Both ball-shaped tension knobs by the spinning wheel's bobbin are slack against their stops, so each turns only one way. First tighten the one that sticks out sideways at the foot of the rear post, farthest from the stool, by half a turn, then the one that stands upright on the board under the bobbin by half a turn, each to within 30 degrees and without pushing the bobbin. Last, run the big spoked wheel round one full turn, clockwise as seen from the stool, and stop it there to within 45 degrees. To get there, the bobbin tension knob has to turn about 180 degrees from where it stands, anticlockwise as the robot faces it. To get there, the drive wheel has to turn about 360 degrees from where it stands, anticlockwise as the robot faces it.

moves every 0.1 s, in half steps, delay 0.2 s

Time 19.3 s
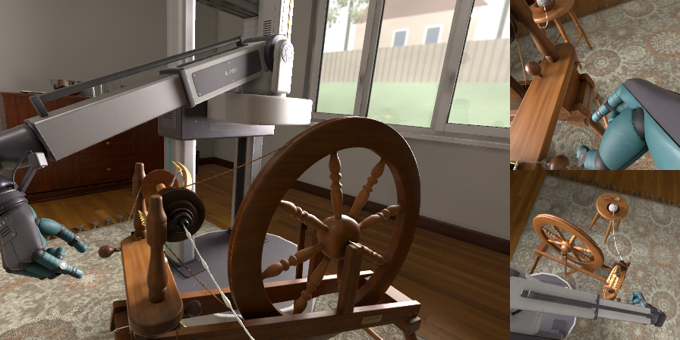C513 R424575366561566545532531410021t515520621i515575623m507536586r491531578l482532570e398528385

R486486506469506472500
R490490506477504479500
R496494503489502487500
hold
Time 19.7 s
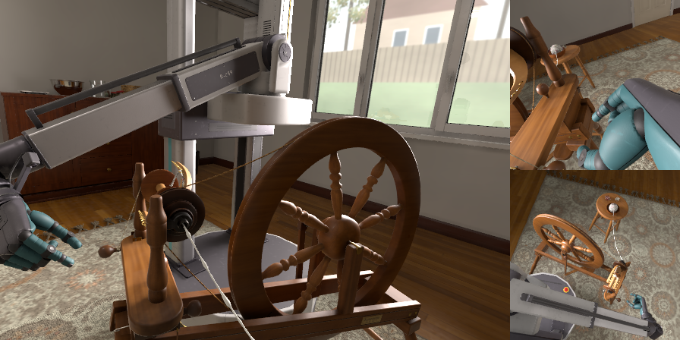C513 R421571367575560527532503405021t515520621i515575623m507537587r491531578l482532570e389534393

hold
hold
R521504491504506505500
R542504481508514506500
R566502474508516506500
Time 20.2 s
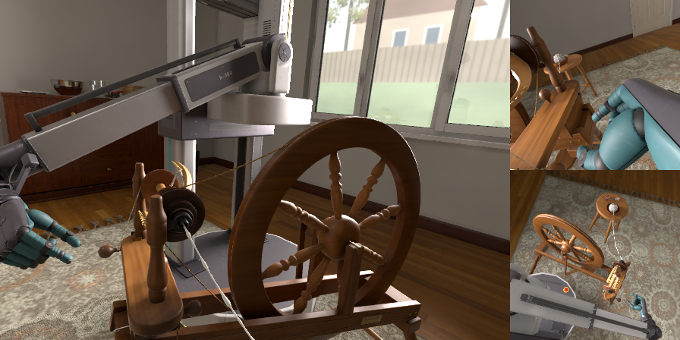C513 R421571366577559525531501405021t515520621i515575623m507537586r491531578l482532570e390535394

R583502467506512506500
R593500470501502503500
R594498477495492497500
R587496480492488494500
